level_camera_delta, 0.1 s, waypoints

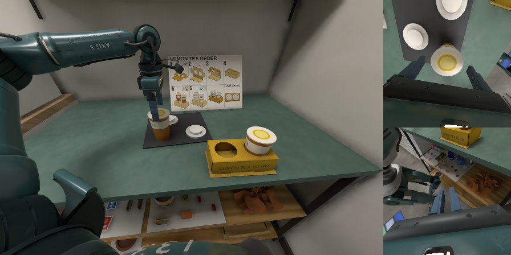R 432 281 9, -71 56 42, 51 1 86, 14. L -122 218 414, -1 100 1, 7 2 -100, 101. Base. Head 24 36. Camera 359, 0 59 81, 100 0 0

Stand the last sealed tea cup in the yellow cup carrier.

R500500500 L499536501500501499500 B500500500 E498500
